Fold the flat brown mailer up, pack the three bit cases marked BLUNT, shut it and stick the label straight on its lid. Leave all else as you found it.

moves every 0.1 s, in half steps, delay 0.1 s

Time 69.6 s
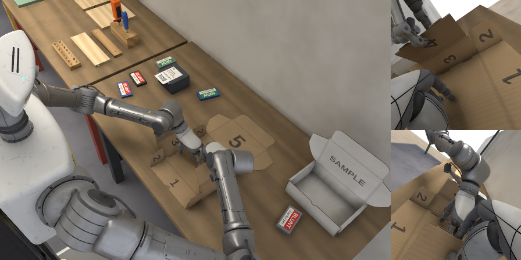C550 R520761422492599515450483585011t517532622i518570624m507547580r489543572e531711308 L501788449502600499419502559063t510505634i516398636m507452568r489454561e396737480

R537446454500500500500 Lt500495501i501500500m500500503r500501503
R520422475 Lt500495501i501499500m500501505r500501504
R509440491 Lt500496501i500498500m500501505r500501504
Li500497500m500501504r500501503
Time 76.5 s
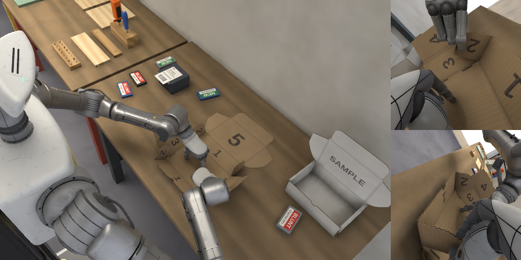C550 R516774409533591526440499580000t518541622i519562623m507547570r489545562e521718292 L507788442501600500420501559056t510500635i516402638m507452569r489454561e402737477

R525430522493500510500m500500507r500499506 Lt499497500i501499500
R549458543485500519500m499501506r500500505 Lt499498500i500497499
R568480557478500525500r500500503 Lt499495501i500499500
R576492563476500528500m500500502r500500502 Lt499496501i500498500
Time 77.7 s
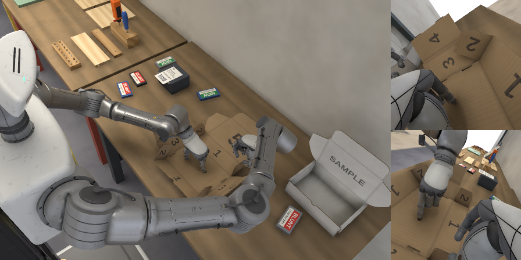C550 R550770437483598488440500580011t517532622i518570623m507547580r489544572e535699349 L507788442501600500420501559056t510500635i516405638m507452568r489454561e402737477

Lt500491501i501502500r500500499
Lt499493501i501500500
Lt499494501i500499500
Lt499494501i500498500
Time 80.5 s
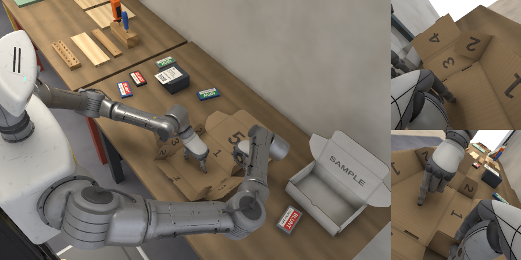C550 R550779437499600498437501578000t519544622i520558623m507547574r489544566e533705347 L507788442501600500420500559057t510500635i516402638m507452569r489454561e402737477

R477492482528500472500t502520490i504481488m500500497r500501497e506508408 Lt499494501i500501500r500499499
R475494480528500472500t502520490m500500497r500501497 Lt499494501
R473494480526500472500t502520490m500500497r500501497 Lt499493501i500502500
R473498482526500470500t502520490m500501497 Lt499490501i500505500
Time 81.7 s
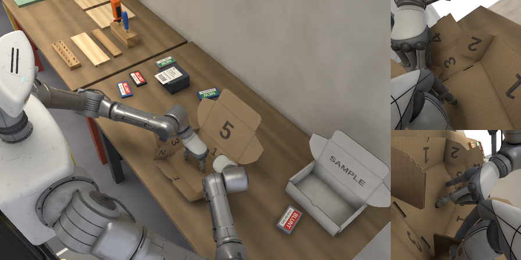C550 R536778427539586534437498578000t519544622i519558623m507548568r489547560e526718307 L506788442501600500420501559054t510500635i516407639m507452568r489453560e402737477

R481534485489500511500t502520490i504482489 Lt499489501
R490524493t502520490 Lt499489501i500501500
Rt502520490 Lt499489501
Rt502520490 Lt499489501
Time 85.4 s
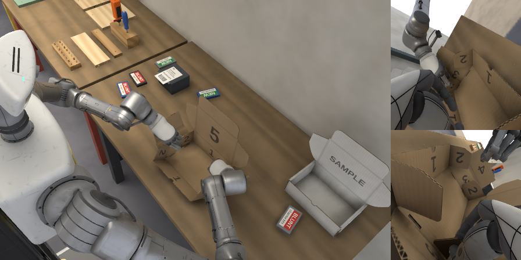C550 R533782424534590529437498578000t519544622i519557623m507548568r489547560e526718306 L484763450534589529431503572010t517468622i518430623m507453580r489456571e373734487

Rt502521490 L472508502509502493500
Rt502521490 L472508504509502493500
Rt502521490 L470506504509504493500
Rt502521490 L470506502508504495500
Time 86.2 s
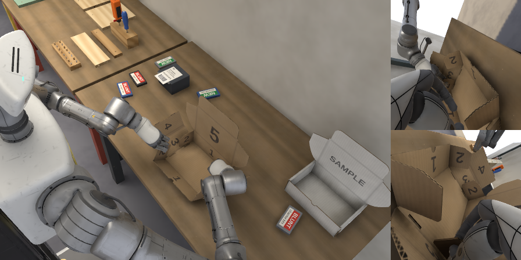C550 R533782424534590529437498578000t519544622i519557623m507548568r489547560e526718306 L473766452544582536434502575010t517468622i518430623m507453580r489456571e356734484

Rt501521489
Rt501521490
Rt501521490
Rt501521490
Rt501521490 L498498498
Rt501521490
Rt501521490
Rt501521490
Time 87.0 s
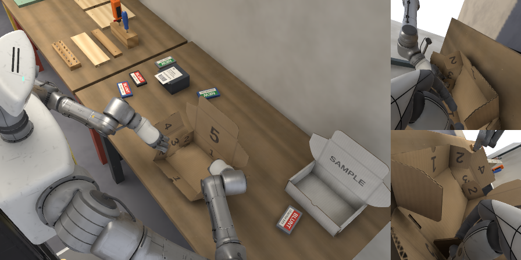C550 R533782424534590529437498578000t519544622i519557623m507548568r489547560e526718306 L473766451544582536434502575010t517468622i518430623m507453580r489456571e356734484

Rt501521490
Rt501518491i503484491 L498506500
Rt500516493i502487493 L496526500502498500500
Rt500514494i502489495 L496540500502496500500t500498500i500502500
Rt500512495i499491496 L498530498t500496500i500504500
Rt500511495i495492496 L498514498
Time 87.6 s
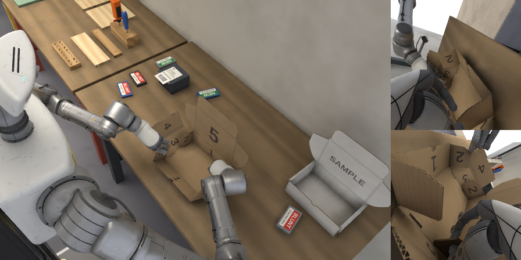C550 R533782424533590529437498578000t519544621i526557624m507548568r489547560e526718306 L473771452543582537433502574010t517468622i518430623m507453580r489456571e354737481

Rt500510496i499492496 L498508500t501496500i501504500
Rt500510496 L498506500t501496500i501504500
Rt500509496 L498504500t501496500i501504500
Rt500509497i501493497 L498506500t501496500i500504500
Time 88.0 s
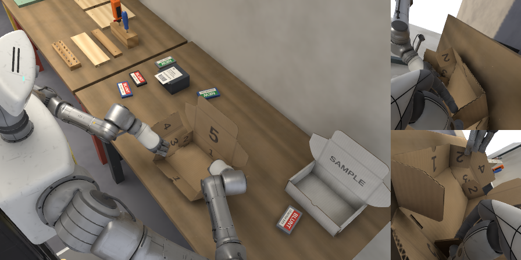C550 R533782424533590529437498578000t519544621i519558624m507548568r489547560e526718306 L473773452543582537433502574003t517463622i519435623m507453580r489456571e354738480

Rt500509497 L498506500t501496500i500504500
Rt500509497 L500504498t501496500i500504500
Rt500509496 L500502498t500496500i500504500
Rt500509496 L504500502498500502500t501496500i501504500
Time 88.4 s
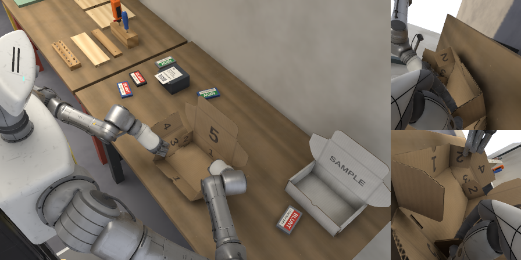C550 R533782424533590529437498578000t519544622i519558624m507548568r489547560e526718306 L473775452543582537433502574000t518458622i519440624m507453580r489456571e353738480

Rt500509497 L515502513491500509500t500499499i500501499
Rt500509497 L529504522485500519500t500496498i501504497m500500498r500500499
Rt500509497 L532506524480500523500t500493497i501507496m500500496r500500497
Rt500509496 L532508524480500523500t500492498e561466542
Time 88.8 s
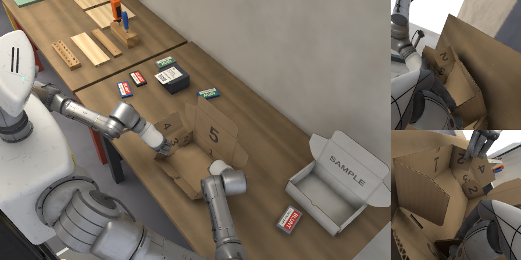C550 R533782424533590529437498578000t519544622i519558624m507548568r489547560e526718306 L476775454537587532433501574000t518457622i519441623m507453580r489456571e359735485

Rt500509496 L531512522480500523500t500493498m500500496r500500497
Rt499509497 L529518522480500523500t500493497m500500497r500500497
Rt499509497 L527524520481500521500t500493497m500500497r500500497
R498504498502500496500t499509497 L523522516483500519500t500493498m500500497r500499497
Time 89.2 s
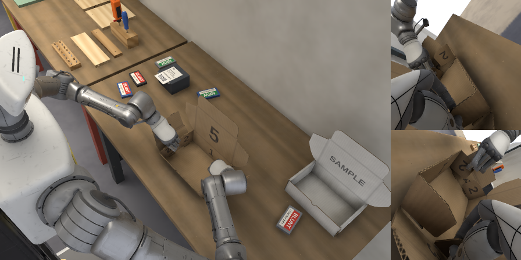C550 R533783424533590529437498578000t519544621i519558624m507548568r489547560e526718306 L482778458522596519432500574000t519456621i520442622m507453575r489456567e372727493

R494510498511500487500t499509497 L511514509
R490512497520500477500t499509497 L502506502498500504500t500493498m500500497r500499497
R490510495524500472500t499509496 L498502500500500500500
R494506496526500470500t499509496 Lt500493498m500500497r500499497
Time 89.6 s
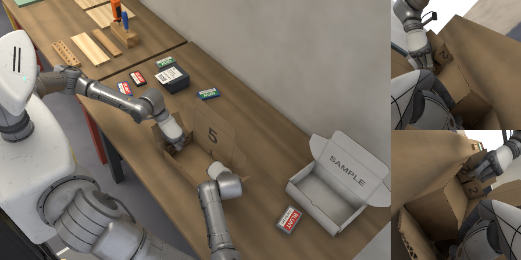C550 R532783424541584535437498578000t519544622i519558624m507548568r489547560e521723303 L485781460513599512432500574000t519456621i520442622m507453572r489455564e379724495

R496506498526500470500t499509496
R496506498526500470500t499509497 Lt500493498m500499498r500499498
R496506498526500472500t499509497
R498506496526500472500t499509497
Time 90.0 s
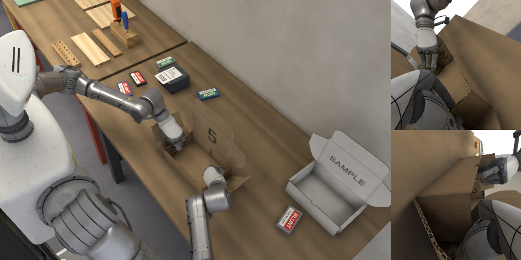C550 R532783424559563551436497577000t519544622i519558624m507548568r489547560e503739295 L485781460513599511432500574000t519456622i520442622m507452569r489454560e379724495

R498506496526502470500t499509496
R498506498522502471500t499509496
R496508496511500483500t499509496
R496514494t501508497i502492495
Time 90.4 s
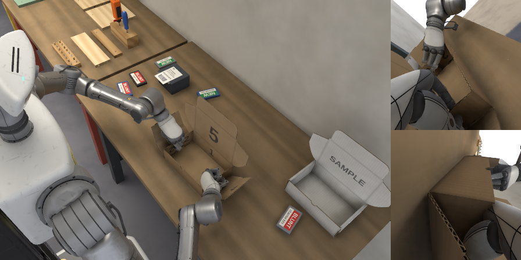C550 R533782425568545558436496577000t519544622i519558624m507548568r489547560e492746294 L485781460513598511432500574000t519456622i519442623m507452568r489454560e379724495

Lt500493497m500500499
hold
hold
Lt500494498i501505498
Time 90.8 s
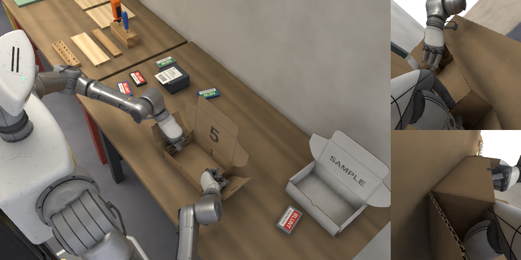C550 R532782425568545558436497577000t519544622i520558624m507548568r489547560e493745294 L485781460513599511432500574000t519456621i519442622m507452568r489454560e379724495

Lt500498499i500502499
Lt500501500i500499500
R496514494509500491500
Lt500501500i500499500
Lt500501500i500499500
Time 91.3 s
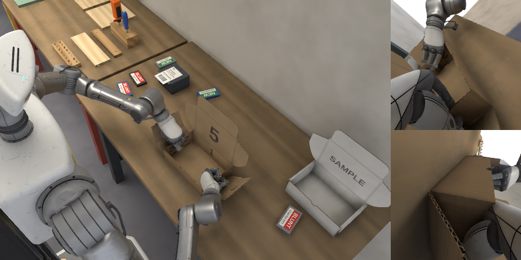C550 R532782425568545558436497577000t519544622i520558624m507548568r489547560e492746294 L485782460513598512432500574000t518458621i519440623m507452567r489454560e379724495

R498514496 Lt500502500i500498500
L500498498t499507500i499494500m500501503r500501502
Lt499509501i499491501m500501506r500501506
Lm499500508r500501507
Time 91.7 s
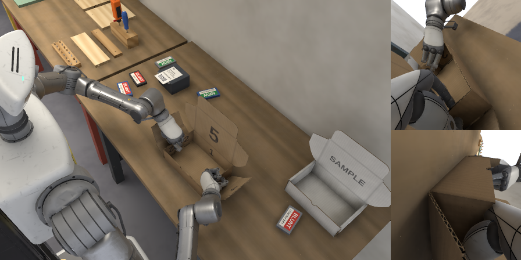C550 R532782425568545558436497577000t519544622i520558624m507548568r489547560e493746294 L485782460513598512432500574001t518462621i519436623m507452569r489454561e379724495

Li499496501m499500507r500501506
Lt500502500m500500506r500501505
L500496498m500501504r500501504
L498464496m500500502
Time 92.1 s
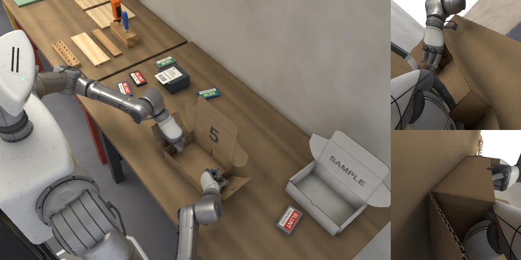C550 R532782425568545558436497577000t519544622i520558624m507548568r489547560e493746294 L485782460513598512432500574010t517468622i518430624m507453578r489456569e379724495

L494422496m500500502
L488398505492502499500
L483396517480504499500
L473412544474504498500
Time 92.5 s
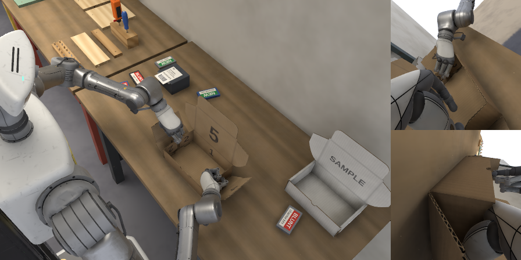C550 R532782425568545558436497577000t519544622i520558624m507548568r489547560e493746294 L483765460514599508433504574010t517468622i518430624m507453580r489456571e378718499

L459434569472504498500
L450450585472504498500r500500501e442446522
L448460589474504498500
L466474562482502499500
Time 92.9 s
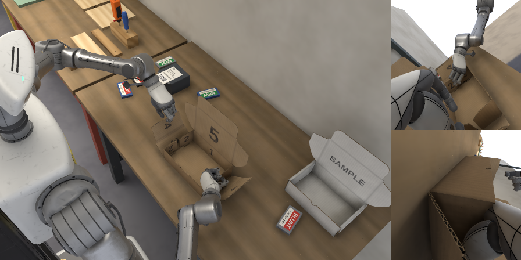C550 R532782425568545558436497577000t519544622i520558624m507548568r489547560e493746294 L474752475516598488436519574010t517468622i518430624m507453580r489456571e367704507

L486490525
L498498504498500502500
hold
L502500498
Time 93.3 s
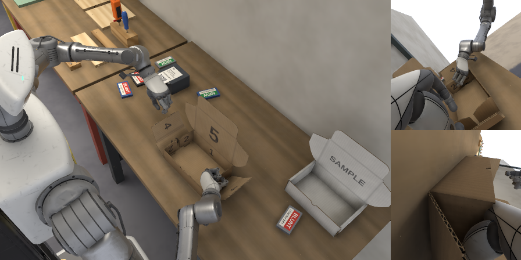C550 R532782425568545558436497577000t519544622i520558624m507548568r489547560e493745294 L471749480516597482436524573010t517468622i518430624m507453580r489456572e363701507

Lt500501501i500498502
Lt498508507i499489508m499499510r500502505
Lt495522512i502474512m498486535r500499526
Lt493535510i506464509m498456551r499471554
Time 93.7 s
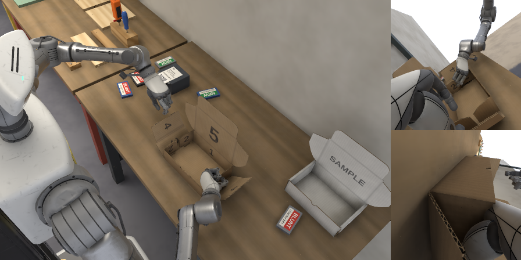C550 R532782425568545558436497577000t519544622i520558624m507548568r489547560e493746294 L471750480516597482436524573018t515473627i517423630m506453586r489458575e363701507

Lt494532504i507471503m499443543r498440553
Li505488499m501454519r499439532
Lt499509498i502495499m502472503r501457506
Li501497499m501487499r501480498
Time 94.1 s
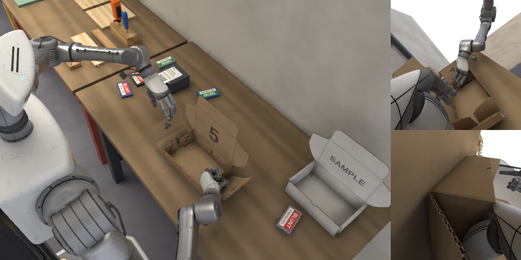C550 R532782425568545558436497577000t519544622i520558624m507548568r489547560e493745294 L471750480516597482436524573099t509508634i524391636m506394636r488396633e363701507

Lr501491498
Lt500497501i500503501m500502500r501500499
L494504506498500498500t501493501i500507501m500507500r500506500
L485510515494500496500t502490500i500510500m500510500r500510500
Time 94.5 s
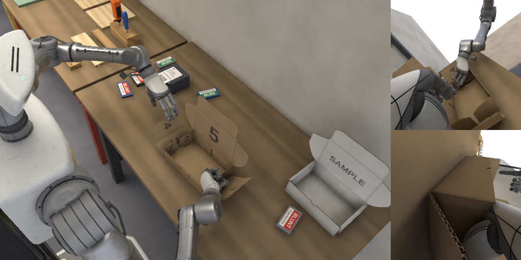C550 R532782425568545558436497577000t519544622i520558624m507548568r489547560e493745294 L471750480516597482436524573102t509508633i525390635m506390635r489389631e363701507

L481514519494500496500t502489500i500510500m500511500r500511500
L481516519494500496500t502490500i500509499m500511500r500511500
L483514519494500496500t502490500i500510500m500511500r500510500
L483516519494500496500t502490500i500511500m500511500r500510500
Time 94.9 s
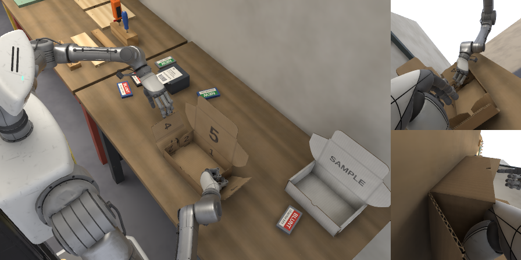C550 R532782425568545558436497577000t519544622i520558624m507548568r489547560e493745294 L467753485520595477437530572072t511493634i524405635m506405635r489404631e358703506

L483516519496500496500t502490500i500511500m500510500r500511500
L483518519494500496500t500493500i500505500m500502500r500507500
L485520517494500496500t500501500i501500500m500501500r500501500
L487524513494500496500t500500501i500501500m500502500r500501500
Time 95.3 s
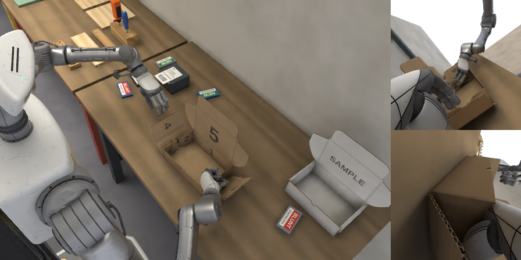C550 R532782425568545558436497577000t519544622i520558624m507548568r489547560e493746294 L464756489523594474438535570055t513484634i524414635m506412635r489414631e356705504

L491526507t500495500i500504500m500502500
L496528506t501479497i499512499m500506499r500502500
L500528500500500500500t500499500i500501500m500501500
L502528496
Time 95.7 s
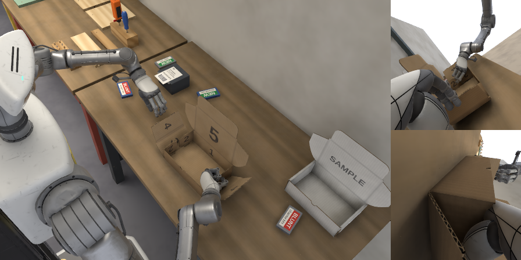C550 R532782425568545558436497577000t519544622i520558624m507548568r489547560e493745294 L462763491525593471439538569038t515473633i524421635m506417635r489415631e355710502

L503528492e510510497
L504528494
L507528492
L509526489
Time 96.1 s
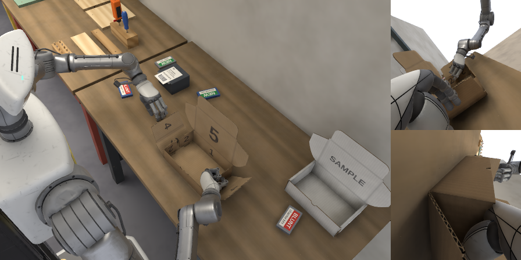C550 R532782425568545558436497577000t519544622i520558624m507548568r489547560e493745294 L463769490525593471439538570051t513483634i525416635m506415635r489415631e356712501

L530504464498500498500
L554480437494500496500
L561474430492500493500
L554478435491500491500t500501500i500498500m501499500r500499500
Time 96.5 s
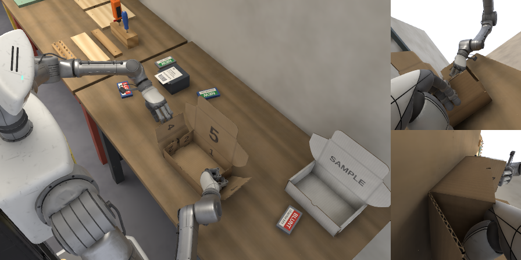C550 R532782425568545558436497577000t519544622i520558624m507548568r489547560e493745294 L471769481527591469440541568051t513483634i525416635m506415635r489415631e361716500

L552488437491500489500t500502500m501497500r500498500e535526488
L552500439491500489500t500501500m501498500r500499500e539530485
L546510447491500489500t500502500i500498500m500496500r500498500e536536478
L535518458491500489500e528538474
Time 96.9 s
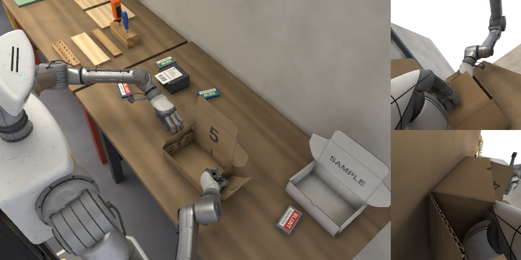C550 R532782425568545558436497577000t519544622i520558624m507548568r489547560e493746294 L482767468533587462443550565054t513484634i525414635m507414635r489413631e368721497

L526522468491500491500i500497500m499499500
L524524474492500493500
L520524475
L515524479502500502500t500498500i500501500m500500501r500501500
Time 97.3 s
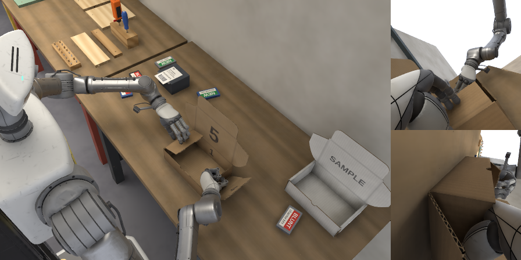C550 R532782425568545558436497577000t519544622i520558624m507548568r489547560e493746294 L488772461538582456446558562057t513486634i525412635m506413635r489412631e374730491

L509518487509500509500t500495499i500503500r500502500
L507512492515500513500t501489499i500506500m500503500r500505500
L504508494517498513500t500500499i500501500m500502500r500501500
L504506494517498513500t500499500i500501500m500501500r500501500
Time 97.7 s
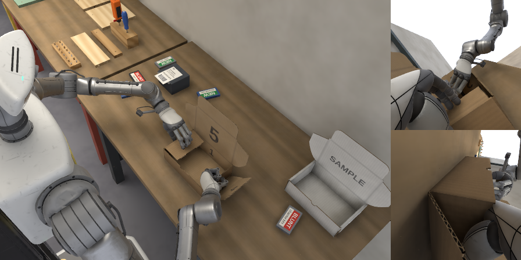C550 R532782425568545558436497577000t519544622i520558624m507548568r489547560e493746294 L490776459532587463443549566051t513481634i525416635m506413635r489415631e376728492

L504506494517500515500t500494500i500503500m500502500r500503500
L504508494517500515500t500493500m500501500r500504500
L502508494517500515500t500493500i500504500m500502500r500504500
L502510494517500515500t500493499i500504500m500502500r500503500
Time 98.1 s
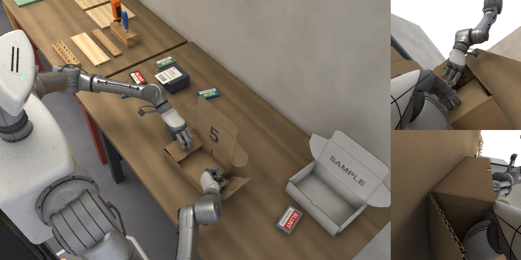C550 R532782425568545558436497577000t519544622i520558624m507548568r489547560e493746294 L490777459523594474438534571047t514480634i525417635m506415635r489418631e379724495

L505514492521500519500t500494499m500503500r500503500
L505518492524500524500t500494499i500503500r500503500
L502520494526500524500t500494500m500502500
L500520496525502522500t500493499i500503499m500502499r500502500
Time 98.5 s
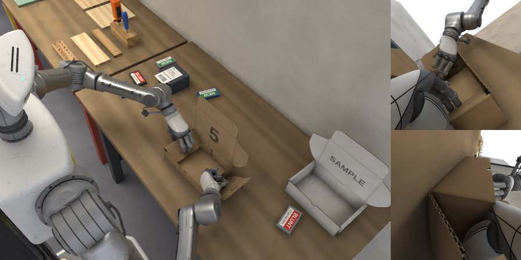C550 R532782425568545558436497577000t519544622i520558624m507548568r489547560e493746294 L490780459508599490435513574042t514477634i525420635m506418635r489422631e386720497

L498518498521502517500t500493499i500504499m500502499r500502500
L496516502517500513500t500492499i500505500m500503500r500502500e528490502
L492516505515502513500t499492499i500504500e522488503
L487514511515506513500t499492499i499505500m500503500r500502500e520490501
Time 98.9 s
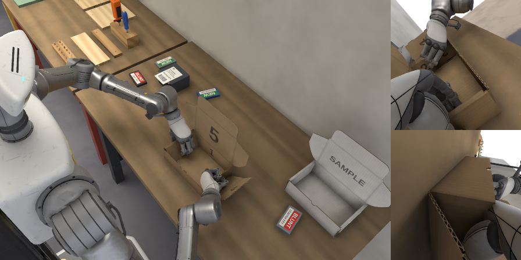C550 R532782425568545558436497577000t519544622i520558624m507548568r489547560e492746294 L489784460496600504435494575033t515472633i525424635m506421635r489424631e392718498

L491510509509504509500t500492498i499506499m500504499r500503500
Lt500494498m500504499r500504500
L496504504t500495499i500507499r500502500
Lt499495499m500503500r500502499
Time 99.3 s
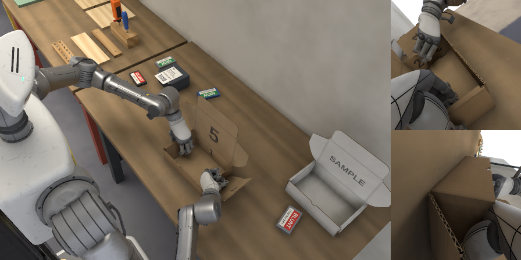C550 R532782425568545558437497577000t519544622i520558624m507548568r489547560e492746294 L488785461492599510437487576025t516465632i524424635m506423634r489426631e395716498

Lt500494499i500507499r500502499
Lt500493498i499508499
Lt500492497i499509498m500503499
Lt500491497m500504499
Lt500490497i499510498
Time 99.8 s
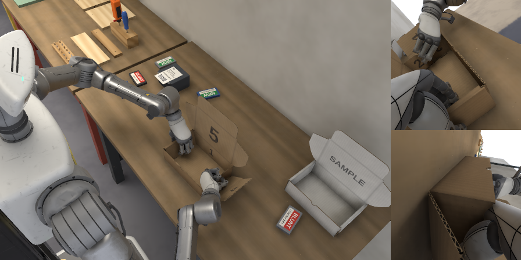C550 R532782425568545558437497577000t519544622i520558624m507548568r489547560e492746294 L488785461492599510437487576024t516465632i525425635m506424635r489426631e395716498

Lt500488497i499511498m500505499
L496504506490500493500t500487496i499512498r500502500
L493504508481500483500t500486496m500506499
L493504508485500485500t501484495i499514497r500502500
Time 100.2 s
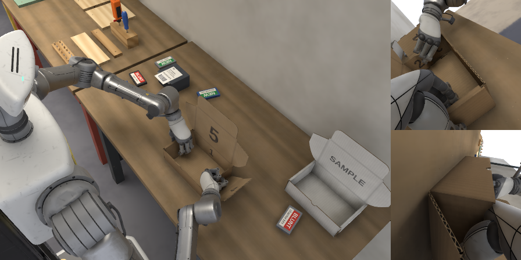C550 R532782425568545558436497577000t519544622i520558624m507548568r489547560e492746294 L488785461494600507437491577022t516464632i525426635m506425635r489427631e394717498

L496504504492500493500t501483494i498515496m500507498r500503499
L496504504489500491500t500484494i498517495m500509497r500504499
L494504506479500483500t501483494i498518495
L496502504483500485500t501482494r500504499
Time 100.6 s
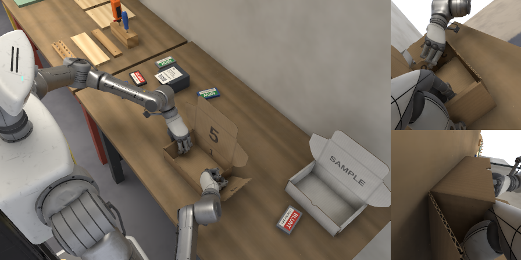C550 R532782425568545558436497577000t519544622i520558624m507548568r489547560e492746294 L487785462502600497437504577020t517462632i525426635m507426635r489427631e388718498

Lt500482494i498517495m500507498r500504499
Lt500481493i498516495m500507498r500504499
Lt500481492i498516494
Lt500480491i499516494m499506498r500503500
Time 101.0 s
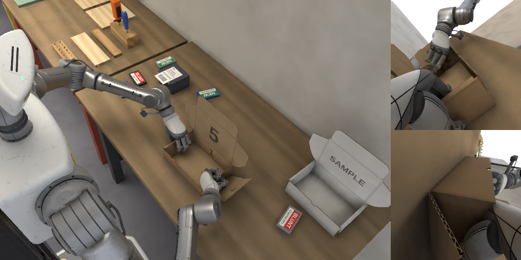C550 R532782425568545558436497577000t519544622i520558624m507548568r489547560e492746294 L487785463509599490437513577010t517458631i524432635m507432634r489432630e385719498

Lt501478491
L502500496t500478491i499515495m499505499
Lt500478490m500504499r500502500
Lt500477490i498515495m500505499r500502500
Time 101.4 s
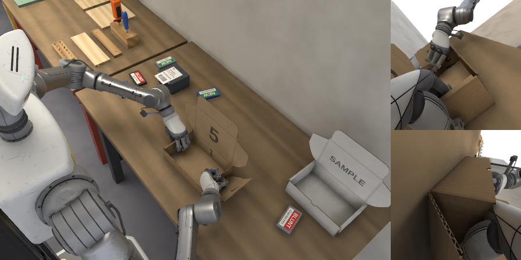C550 R532782425568545558436497577000t519544622i520558624m507548568r489547560e492746294 L487785463509599490437513577004t518456631i525436634m506435633r489434630e385719498

Lt500476489i498516494m500506498r500503500
L502500496492500493500t500476489
L500502498481500485500t500476489r500503499
L500502498479500483500t500476489m500505498r500503499
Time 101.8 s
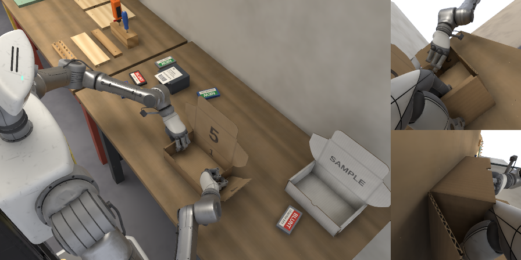C550 R532782425568545558436497577000t519544622i520558624m507548568r489547560e492746294 L487785463510599488437516576003t518456631i525436634m506436633r489435631e384719498

Lt500476489r500504499
L502500494t500476489
Lt499477489
Lt499477489r500505498
